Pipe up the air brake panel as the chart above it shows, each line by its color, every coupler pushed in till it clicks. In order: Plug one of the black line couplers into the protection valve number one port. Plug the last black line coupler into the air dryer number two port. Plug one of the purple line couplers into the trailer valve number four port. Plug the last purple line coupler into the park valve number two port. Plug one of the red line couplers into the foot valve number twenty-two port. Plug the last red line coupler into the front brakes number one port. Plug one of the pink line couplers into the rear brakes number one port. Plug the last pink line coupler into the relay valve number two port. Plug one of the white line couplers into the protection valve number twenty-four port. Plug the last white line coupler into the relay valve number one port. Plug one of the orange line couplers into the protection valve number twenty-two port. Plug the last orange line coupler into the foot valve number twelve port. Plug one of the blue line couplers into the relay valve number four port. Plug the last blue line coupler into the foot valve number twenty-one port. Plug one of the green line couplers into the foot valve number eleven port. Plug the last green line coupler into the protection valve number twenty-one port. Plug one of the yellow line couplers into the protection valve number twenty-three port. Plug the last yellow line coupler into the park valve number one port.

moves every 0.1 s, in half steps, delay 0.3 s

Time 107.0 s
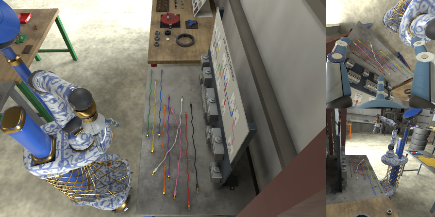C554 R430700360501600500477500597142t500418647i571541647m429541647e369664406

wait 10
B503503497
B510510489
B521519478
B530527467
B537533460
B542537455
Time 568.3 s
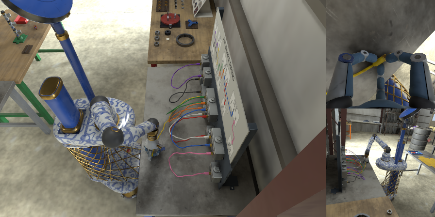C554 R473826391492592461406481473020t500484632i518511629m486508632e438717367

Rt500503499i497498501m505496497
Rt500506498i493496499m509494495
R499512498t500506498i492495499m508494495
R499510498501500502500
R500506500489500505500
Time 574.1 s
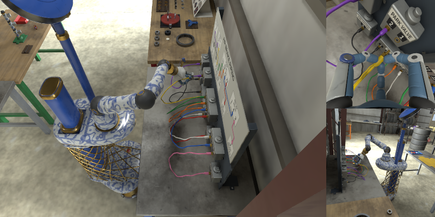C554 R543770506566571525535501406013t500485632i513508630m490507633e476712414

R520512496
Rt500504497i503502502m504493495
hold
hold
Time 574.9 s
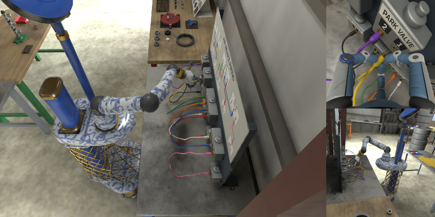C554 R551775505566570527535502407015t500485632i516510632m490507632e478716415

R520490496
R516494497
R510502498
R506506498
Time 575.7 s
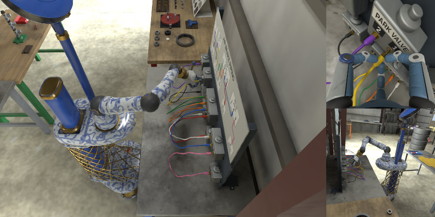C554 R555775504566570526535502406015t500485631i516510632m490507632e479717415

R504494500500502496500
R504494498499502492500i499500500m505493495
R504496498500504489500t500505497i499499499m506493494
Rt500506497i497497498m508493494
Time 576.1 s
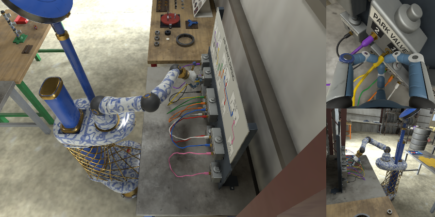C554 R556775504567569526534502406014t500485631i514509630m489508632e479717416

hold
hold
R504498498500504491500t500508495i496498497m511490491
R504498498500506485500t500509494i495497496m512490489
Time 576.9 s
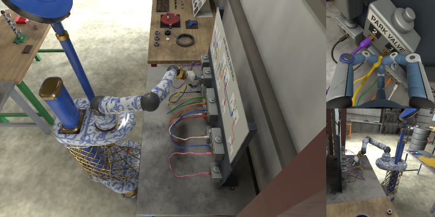C554 R557774504576561522530498405009t500486631i508504626m489508632e479717417

R504496498500504491500
R504498498500502496500
hold
hold
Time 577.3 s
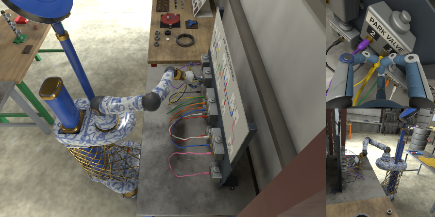C554 R557774504583553519525494403008t500486631i507504625m489508632e480719418

hold
R500500500500502496500t500506497i500500501m509492493
R496502500500502491500t500502499i500500501m503497498
R487504501500504491500t500499500i501500500m499500500
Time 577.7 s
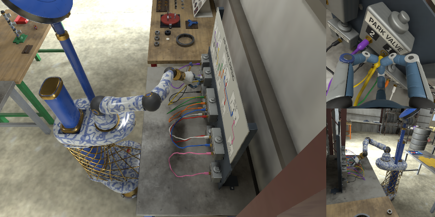C554 R558774504583552518525494403008t500486631i507504625m489508632e480719418

R481506502500504491500t500498500i501501500m498500500
R477508503499504492500i502501500m497500500
R481508502499502492500t500498500i502501500m498501500
R490504502t500498500
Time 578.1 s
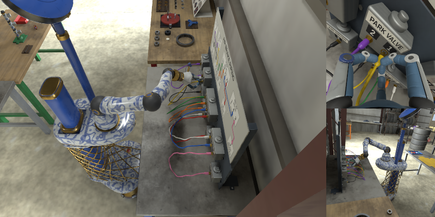C554 R556774504587547516522493403011t500484632i508504626m489509633e481720419

hold
Ri503502503m497501500
Rt500503501i504503506m501497500
Rt500505501i501501506m503496500
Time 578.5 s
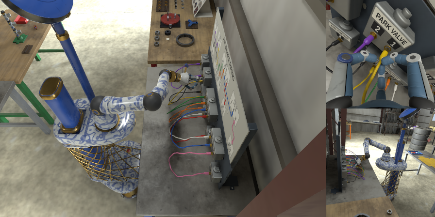C554 R553775504588544515521492403015t500482632i510505626m487510633e481720420

Ri504502504
Rt500505500m504497500
Rt500504500m504497500
Rt500504500m504498500
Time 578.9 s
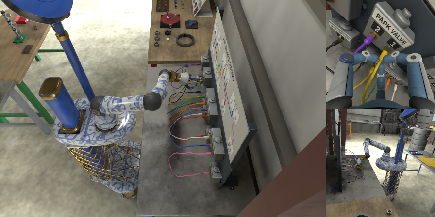C554 R553775504588544515521492403012t500486632i512507631m488507633e481720420

Rt500504500m505497500
Rt500505500
Rt500501499i499500500m502499499
Rt500509493i488493492m512492489
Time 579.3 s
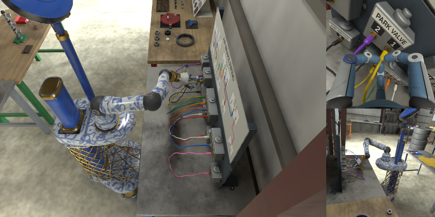C554 R553775504588544515521492403010t500490633i515509633m491505634e481720420

Rt500517486i478488483m522486478
Rt500520484i477487479m525485474
Rt500517486i480488483m522486478
Rt500516487i487492489m521486479
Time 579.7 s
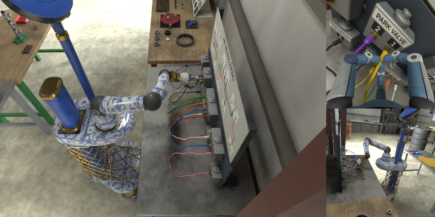C554 R553775504588544515521491403007t500491633i513507631m492506633e481720420

Ri486492489m522486479
Rt500517486i485491488m522485478
hold
Rt500518485i484491486m523485476
Rm524485476
Rt500519484i483490485m524484475
R504500498m525484474
R506498499t500520483i482490484m525484473
R508496499i482489484
R513494499t500520482i482489483m526483472
R517496499t500521482i481489482m526483471
R522498499
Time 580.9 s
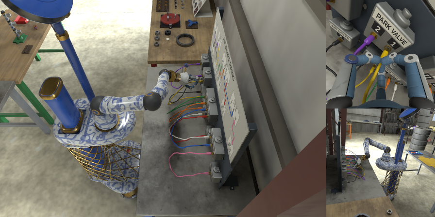C554 R553775504588544515521491403002t500492632i507505628m493506632e481720420

R525498498
R527498497
R531500497
R531500497
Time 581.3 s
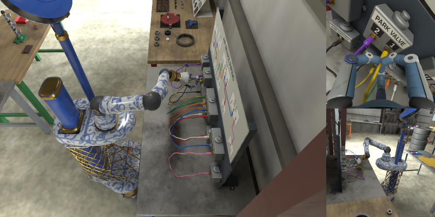C554 R554774504588544516521492403002t500492632i507505627m493506632e481720420

hold
hold
R516500497i481489483
R505500496499502498500
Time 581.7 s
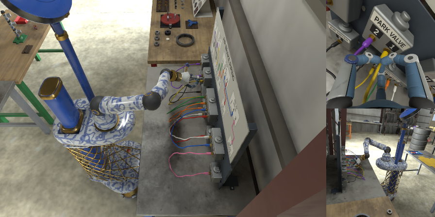C554 R555774505588544516522492403002t500492632i507505627m492506632e481720420

R505500496
Ri481489482
hold
hold
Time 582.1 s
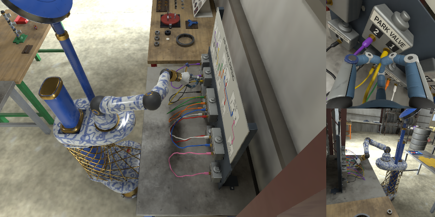C554 R554775504589544515521491403002t500492632i507505628m493506632e481719420

Rt500518484i484490485m523485475
Rt500503493i496498496m508493489
Rt500486499i513507503m489505498
Rt500479500i518511505m481510500
Rt500478502i521513507m480512502
Rt500489501i511507503m488507502
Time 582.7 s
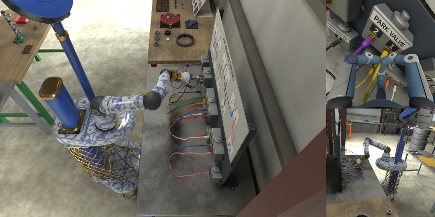C554 R555775504589544515520491403006t500488630i509504626m491505630e481720420

Rt500495501i504502501m496502501
hold
Ri499500500
hold
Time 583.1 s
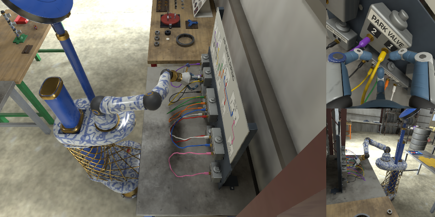C554 R555775503589544514520491402046t500470632i527515632m473516632e481720420

R490496502
R476488500e496494491
R463478496
R457472492t500498501
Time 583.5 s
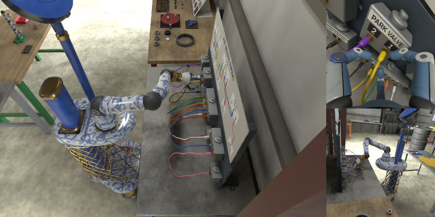C554 R555774503589544515520491402045t500470632i526516633m473515633e481719420

R448466492501500502500t500501500
R435460491500500504500t500502500
R422466492498500510500e476458489
R411480497495500519500e478464494
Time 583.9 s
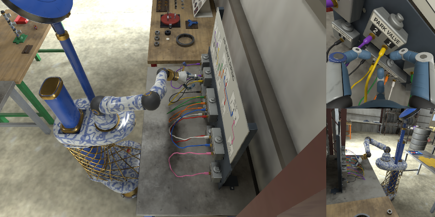C554 R547770503589544515521491403047t500468633i526516633m473515633e478714417

R405492502494500527500e480468500
R402498501494502527500e484472503
R402498501494502527500e485474506
R402498501494500527500e488478507
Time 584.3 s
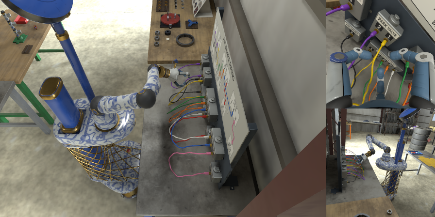C554 R527764502582555515522492403045t500470633i526516633m473515633e473706415

R409498502494500527500e491482508
R420498502495500524500e493486509
R435498502495500519500e495490509
R452500501497502514500e497494508
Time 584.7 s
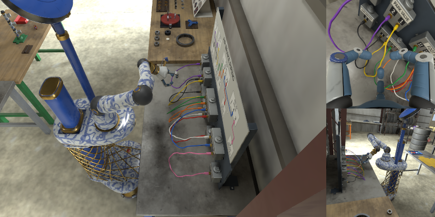C554 R508764502573567513523493403045t500470633i526516633m473515633e470701416

R472500501498502510500e499496507
R487500501e503500501
Re502500499
hold
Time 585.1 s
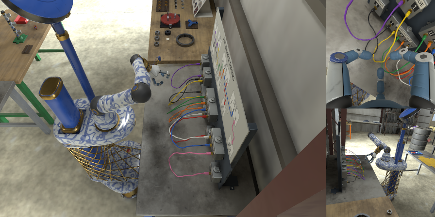C554 R496764503564576511523494403045t500470633i526516633m473515633e469700418

hold
hold
hold
hold
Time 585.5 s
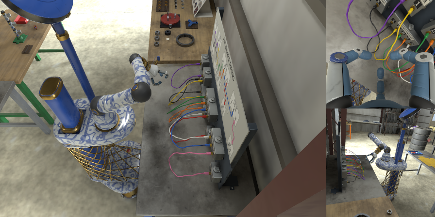C554 R495764503563577510523494403045t500470633i526516633m473515633e469700418

hold
hold
hold
hold
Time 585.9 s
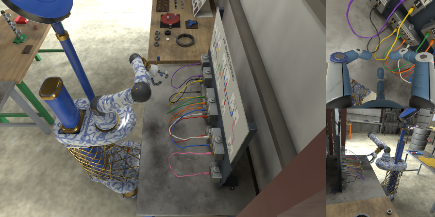C554 R495764503563577510523494403045t500470633i526516633m473515633e469700418

hold
hold
hold
hold
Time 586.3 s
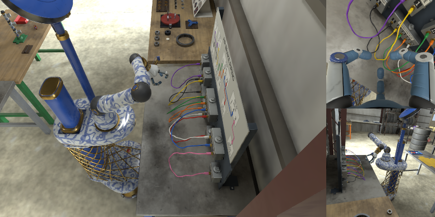C554 R495764503563577510523494403045t500470633i526516633m473515633e469700418

done
